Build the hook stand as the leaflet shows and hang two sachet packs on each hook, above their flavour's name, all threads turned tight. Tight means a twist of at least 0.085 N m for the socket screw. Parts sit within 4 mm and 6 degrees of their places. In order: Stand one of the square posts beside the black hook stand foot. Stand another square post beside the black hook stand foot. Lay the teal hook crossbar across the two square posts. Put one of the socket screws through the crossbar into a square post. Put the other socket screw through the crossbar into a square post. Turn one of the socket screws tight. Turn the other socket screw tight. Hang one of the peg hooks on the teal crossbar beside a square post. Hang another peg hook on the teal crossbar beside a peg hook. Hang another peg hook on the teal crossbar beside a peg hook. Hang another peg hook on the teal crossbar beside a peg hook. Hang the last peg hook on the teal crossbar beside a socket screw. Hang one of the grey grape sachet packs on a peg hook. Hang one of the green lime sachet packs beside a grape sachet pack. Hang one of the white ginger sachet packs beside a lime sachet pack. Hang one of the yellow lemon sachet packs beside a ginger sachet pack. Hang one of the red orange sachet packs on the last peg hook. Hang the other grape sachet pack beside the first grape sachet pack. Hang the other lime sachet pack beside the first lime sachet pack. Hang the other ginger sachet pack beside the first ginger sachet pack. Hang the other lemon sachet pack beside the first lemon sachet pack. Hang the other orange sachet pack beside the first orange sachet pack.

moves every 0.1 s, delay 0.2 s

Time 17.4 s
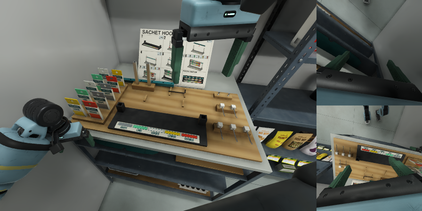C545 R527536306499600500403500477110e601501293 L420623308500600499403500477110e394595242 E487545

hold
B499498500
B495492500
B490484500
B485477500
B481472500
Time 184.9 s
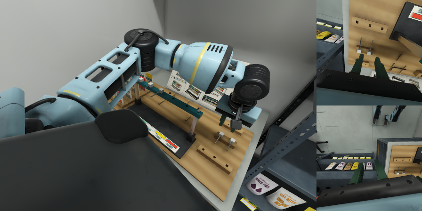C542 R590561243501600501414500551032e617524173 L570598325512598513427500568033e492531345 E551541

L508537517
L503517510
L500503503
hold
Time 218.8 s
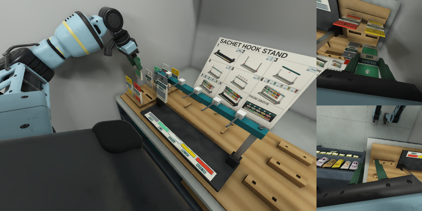C542 R582559237500600501414500552032e615539176 L477565395530593524438500578054e406541335 E551541

L491492455
L494499449e474496479
L501501448e482499484
L514502452e494502495
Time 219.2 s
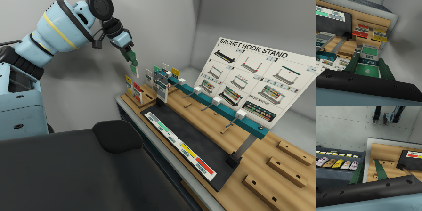C542 R582559237500600501414500552032e615539176 L474556380529593524437499578054e401539331 E551541

L525503455
L532505458
L533508459
L533511460
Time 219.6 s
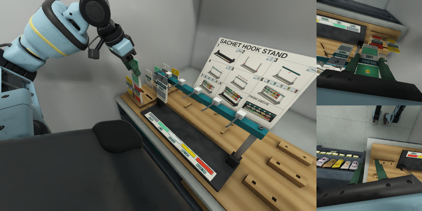C542 R582559237500600501414500552032e615539176 L481557360529593524437499578054e397539329 E551541

L533513460
L533514461
L532513462
L529508468
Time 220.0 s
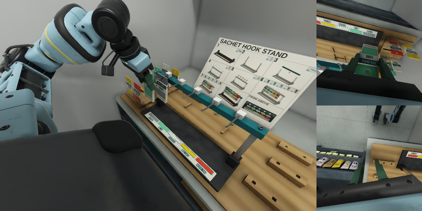C542 R582559237500600501414500552032e615539176 L496562343529593524438500578054e407540336 E551541

L525503476
L515501487
hold
hold
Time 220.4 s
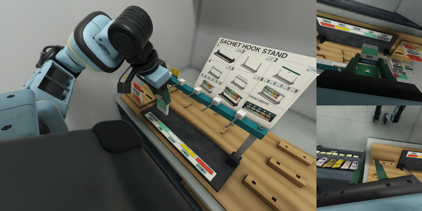C542 R582559237500600501414500552032e615539176 L507565330529593523438500578054e424543345 E551541

L499500500
hold
L501500501
L502500502
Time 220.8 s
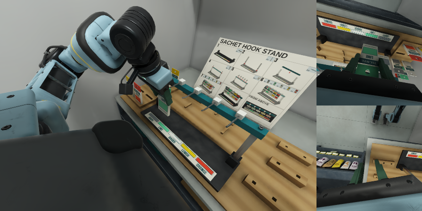C542 R582559237500600501414500552032e615539176 L508565330529593523438500578054e426543346 E551541

L505500504
L507501506
L509502507
L510503508
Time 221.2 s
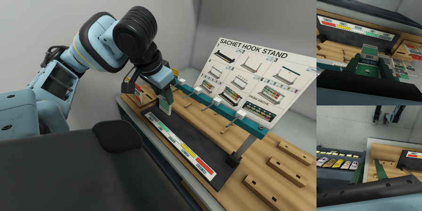C542 R582559237500600501414500552032e615539176 L509565331529593523438500578054e427543346 E551541

L510503508
L510502508e506500502
L510501507e507499502
L510501507e508500502
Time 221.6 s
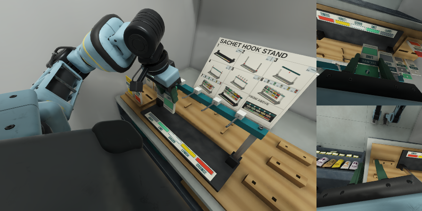C542 R582559237500600501414500552032e615539176 L513566335529593523438500578054e430544347 E551541

L507502505
L503502503
L501501501
hold
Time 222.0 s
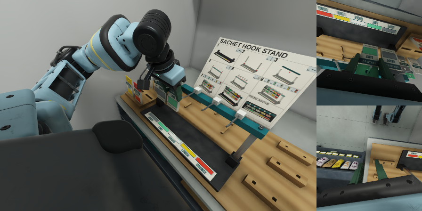C542 R582559237500600501414500552032e615539176 L517567337529593523438500578054e433544348 E551541

hold
L500500500500500500510
L500500500500500500505
hold
hold
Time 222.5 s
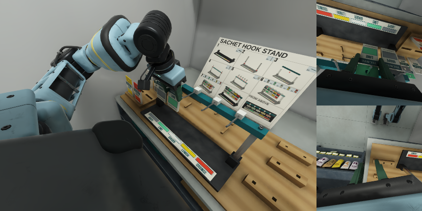C542 R582559237500600501414500552032e615539176 L517567337529593523438500578054e433544348 E551541

L500494500
L500483499
L500470499
L500459500
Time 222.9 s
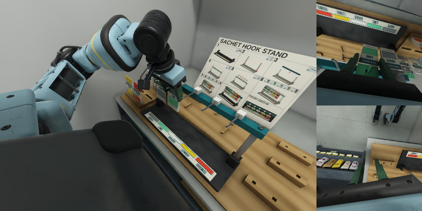C542 R582559237500600501414500552032e615539176 L517566337529593523438500578059e434544348 E551541

L496459506
Re500500500 L490467517e494484498
L483480529e479489494
L477495539e469499492
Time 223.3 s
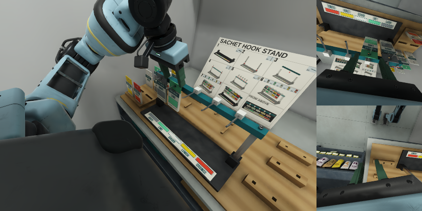C542 R582559237500600501414500552032e615539176 L516551338529593523438500578059e439539349 E551541

L474505544
L474508545
L475507545
L475508545
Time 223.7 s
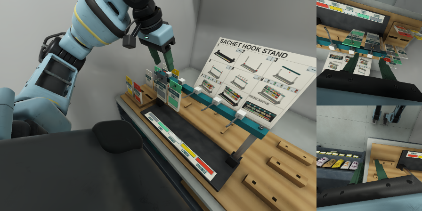C542 R582559237500600501414500552032e615539176 L508547354529593523438500578059e427538346 E551541

L476510545500499500507
L480514545
L485518545
L489522545
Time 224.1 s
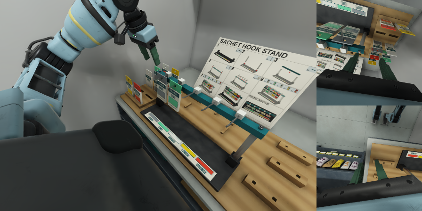C542 R582559237500600501414500552032e615539176 L497550373529593523438501578066e418540342 E551541

L492525545
L494527544
L496532538
L498539528
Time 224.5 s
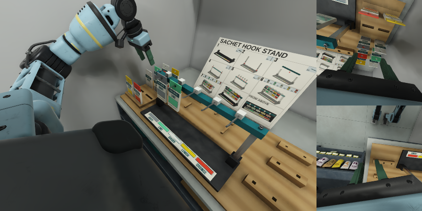C542 R582559237500600501414500552032e615539176 L491560393529593523437501578066e417542342 E551541

L499534516
L500517506
hold
hold
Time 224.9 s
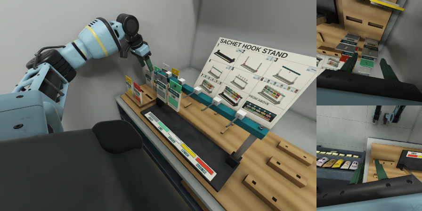C542 R582559237500600501414500552032e615539176 L489574405529593523437500578066e419544343 E551541

hold
hold
L501515500
L501529500
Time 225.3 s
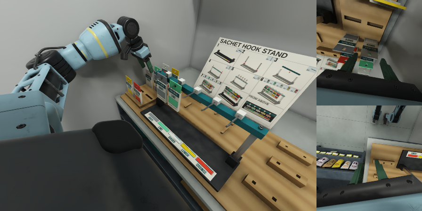C542 R582559237500600501414500552032e615539176 L489575406529593523437500578066e419545343 E551541

L500534500
L500529500
L500517500
L500507500
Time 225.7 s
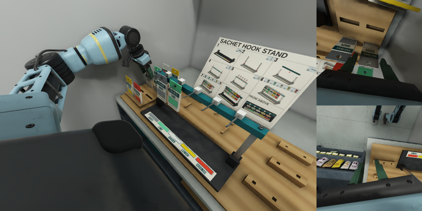C542 R582559237500600501414500552032e615539176 L489585406529593523437500578066e417546342 E551541

hold
hold
L500500500500500500460
L500500500500500500460
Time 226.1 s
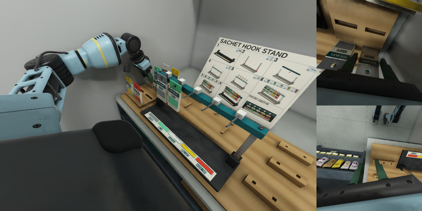C542 R582559237500600501414500552032e615539176 L489590406529593524437500578066e416547342 E551541

L500500500500500500460
L500500500500500500490
L500500500500500500490
L500500500500500500490
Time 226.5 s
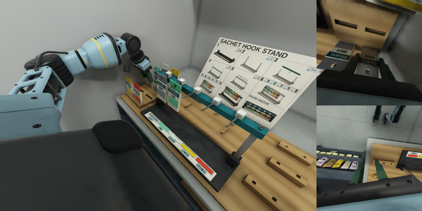C542 R582559237500600501414500552032e615539176 L489590406529593524437500578054e416547342 E551541

L500500500500500500490
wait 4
L500493500e500495501
L500484499
L500469500
L500458500
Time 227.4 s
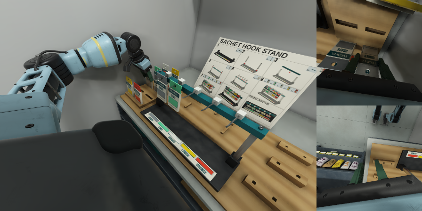C542 R582559237500600501414500552032e615539176 L489588406529593524437500578054e417546342 E551541

L500449500
L499448498
L495455489
L490466478
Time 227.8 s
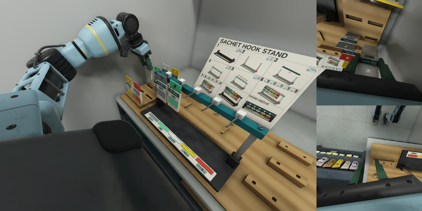C542 R582559237500600501414500552032e615539176 L489569406529593523437500578054e419544343 E551541

L483481465
L477494456
L475500452
L477501451
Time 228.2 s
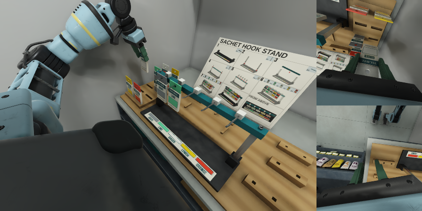C542 R582559237500600501414500552032e615539176 L484557394529593524437500578054e415541341 E551541

L485501449e468499476
L496501448e480501483
L512501451
L526502454
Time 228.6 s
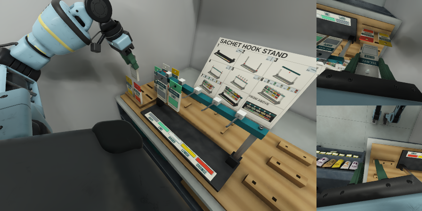C542 R582559237500600501414500552032e615539176 L476556373529592524437500578054e399540330 E551541

L534505457
L536508457
L535509458
L535509458
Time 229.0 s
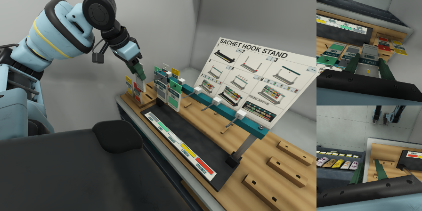C542 R582559237500600501414500552032e615539176 L487558353529593524437500578054e401540331 E551541

L535510458
L534510458e547498523
L534509458e552496521
L534508459
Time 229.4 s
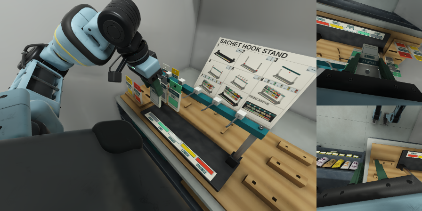C542 R582559237500600501414500552032e615539176 L502562335529593524437500578054e416541341 E551541

L531506466
L526503474
L515501485
hold
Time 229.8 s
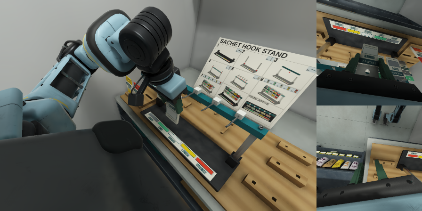C542 R582559237500600501414500552032e615539176 L516565319529593523437500578054e439540349 E551541

hold
hold
hold
Le496492499
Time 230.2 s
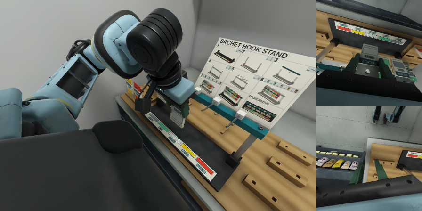C542 R582559237500600501414500552032e616539176 L519565317529593523437500578054e447539350 E551541

Le493484498
Re500500500 L500500500e491482497
Le491484497
Le491485497
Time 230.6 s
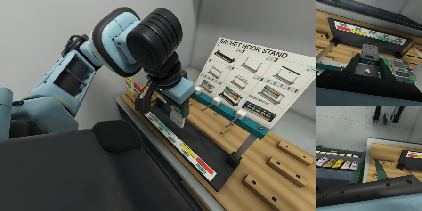C542 R582559237500600501414500552032e615539176 L519565317529593523437500578054e445536350 E551541

Le493484496
Le493484496
Le493483495
Le493484495
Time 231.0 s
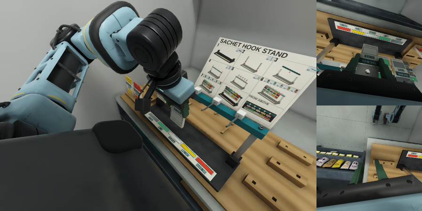C542 R582559237500600501414500552032e615539176 L519565317529593523437500578054e441529348 E551541

Le494485495
Le494483494
Le496487495
hold
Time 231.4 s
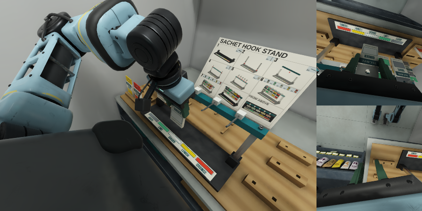C542 R582559237500600501414500552032e615539176 L519565317529593523437500578054e438522346 E551541

hold
L501500501500501501500
L502500502
L505500504e505504502
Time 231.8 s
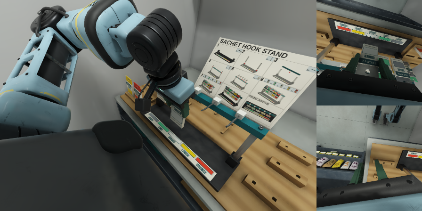C542 R582559237500600501414500552032e615539176 L519565317529593523437500578054e437519345 E551541

L507501506e506506503
L509502507
L510503508
L510503508
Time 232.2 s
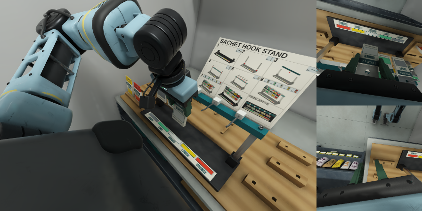C542 R582559237500600501414500552032e615539176 L521565319529593523438500578054e439520346 E551541

L510502508
L510501508
L509501507
L507502505
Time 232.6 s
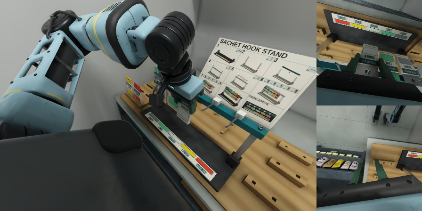C542 R582559237500600501414500552032e615539176 L525567322529593523438500578054e442521346 E551541

L504502503
hold
L500500500
hold
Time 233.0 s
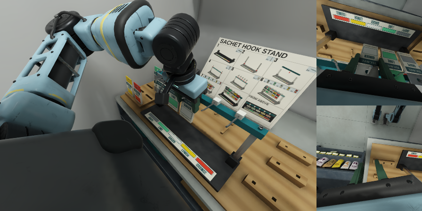C542 R582559237500600501414500552032e615539176 L528567324529593523438500578054e444521347 E551541

hold
L500500500500500500510
L500500500500500500505
L500498500
L500488500
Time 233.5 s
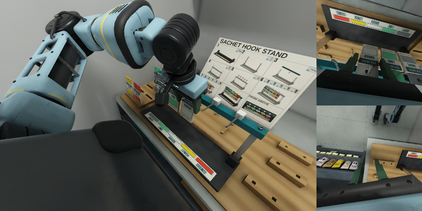C542 R582559237500600501414500552032e615539176 L528567324529593523438500578064e444521347 E551541

L500475500
L500462499e503490497
L499455502e503490497
L491462514e492495497
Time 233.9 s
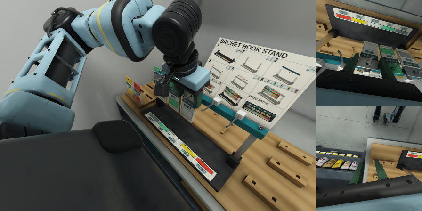C542 R582559237500600501414500552032e615539176 L528560324529593523438500578059e444520346 E551541

L483474527
L475490538
L472501544
L471506546
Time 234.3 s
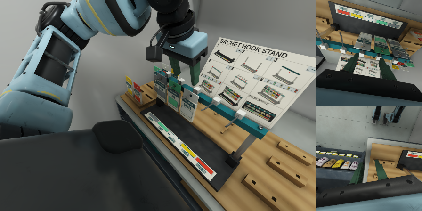C542 R582559237500600501414500552032e615539176 L523545332529593523438500578059e440518345 E551541

L471506546
L471506546
L471505546
L470505545
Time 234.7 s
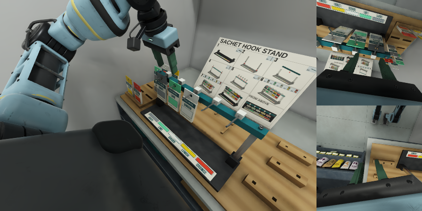C542 R582559237500600501414500552032e615539176 L510548352529593523438500579059e426527344 E551541

L469507544501499500507
L467511541
L463514536
L459519528
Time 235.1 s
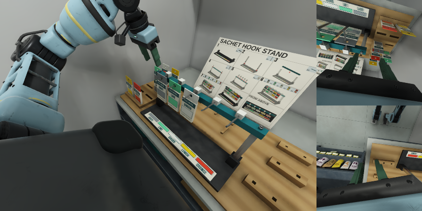C542 R582559237500600501414500552032e615539176 L497551371529593523438500578066e416534341 E551541

L457524520
L456527516
Re499500500 L457529514e474521480
L465535511e480521482
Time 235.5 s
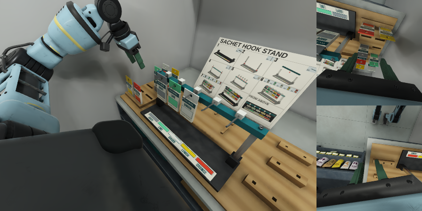C542 R582559237500600501414500552032e615539176 L479560382529593523438500578066e405541335 E551541

L478539507
L488527503
hold
L500500500
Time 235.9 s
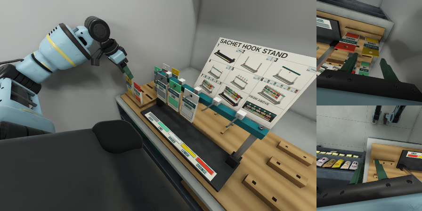C542 R582559237500600501414500552032e615539176 L465575386529593523438500578066e396550327 E551541

hold
L501502500
L501514500
L500528500
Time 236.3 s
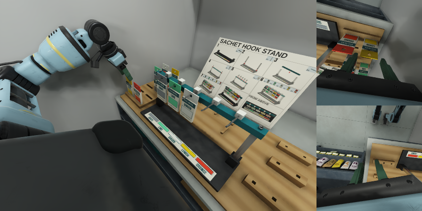C542 R582559237500600501414500552032e615539176 L465576386529593524437500578066e395550326 E551541

L500532500
L500528500
L500518500
L500508500
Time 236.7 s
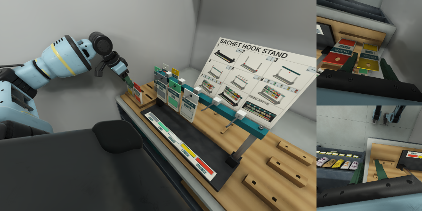C542 R582559237500600501414500552032e615539176 L465587386529593524437499578066e393551324 E551541

hold
hold
L500500500500500500460
L500500500500500500460
L500500500500500500460
